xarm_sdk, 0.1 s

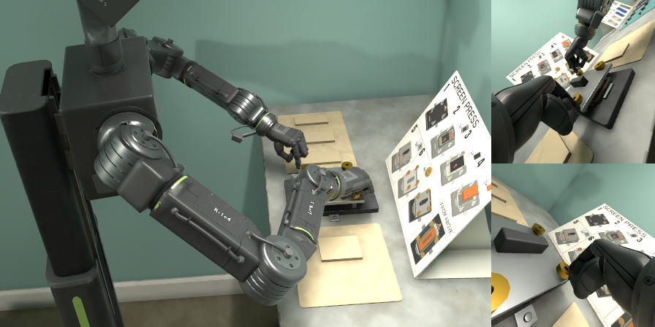R 562 -27 56, 38 18 -91, 81 40 42, 0, tips 18 37 67, 14 46 106, 5 36 63, -9 34 56, -19 32 50. L 455 127 54, 30 -29 -91, -65 63 -42, 0, tips 18 -37 68, 15 -40 104, 5 -36 62, -9 -33 56, -19 -32 50. Base. Camera 143 -1103 992, 12 80 -59, 98 -19 -7
right.set_servo_cartesian([561.7, -27.1, 56.5, 154.9, 0.4, 116.0])
right.set_gripper_position(0)
right.move_thumb(17.5, 37.0, 67.4)
right.move_index(13.9, 45.9, 106.3)
right.move_middle(4.9, 36.3, 62.8)
right.move_ring(-8.7, 33.6, 55.6)
right.move_little(-18.6, 32.5, 49.9)
left.set_servo_cartesian([455.2, 127.2, 54.0, -155.2, -0.1, -133.9])
left.set_gripper_position(0)
left.move_thumb(17.6, -37.0, 67.5)
left.move_index(14.6, -40.0, 104.4)
left.move_middle(5.3, -36.4, 62.4)
left.move_ring(-8.7, -33.4, 55.9)
left.move_little(-19.0, -32.3, 50.3)
base.move(0.0, 0.0, 0.0)

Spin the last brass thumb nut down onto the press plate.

right.set_servo_cartesian([531.4, -32.5, 56.8, 154.9, 0.4, 116.1])
right.move_thumb(17.3, 37.0, 67.6)
right.move_index(13.9, 39.9, 104.3)
right.move_middle(4.9, 36.3, 62.7)
right.move_little(-18.6, 32.5, 49.8)
left.set_servo_cartesian([454.4, 125.6, 54.7, -155.2, -0.1, -133.9])
left.move_thumb(18.0, -37.5, 68.3)
left.move_index(14.7, -38.5, 104.2)
left.move_middle(5.2, -36.4, 62.3)
left.move_ring(-8.7, -33.6, 55.9)
left.move_little(-19.0, -32.3, 50.2)
base.move(0.1, -0.2, 0.0)
